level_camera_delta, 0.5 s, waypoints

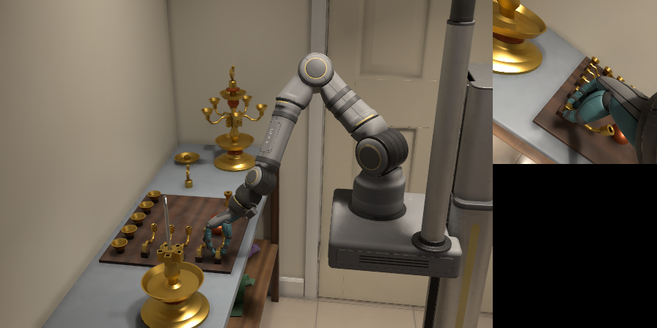R -92 811 1242, -4 97 -23, -99 0 17, 12, tips 13 27 105, 18 51 106, 3 52 105. Base. Camera 857, -1 42 91, 100 2 0

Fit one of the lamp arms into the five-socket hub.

R500500500500500500488t500505499i500495499m500492500 B500500500
